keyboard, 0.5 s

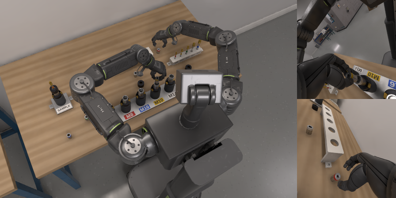R 123 1213 977, 0 100 0, -96 0 28, 37, tips 13 14 104, 20 64 105, 5 64 105, -8 34 55, -18 33 50. L 99 1092 674, 0 100 0, -100 0 2, 13, tips 12 -24 104, 20 -49 105, 5 -50 105, -9 -36 47, -18 -35 43. Base. Camera 1284, 4 89 45, 100 -5 0

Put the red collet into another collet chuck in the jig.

R> a2 r1 s1 L> a1 f1 s1 x13
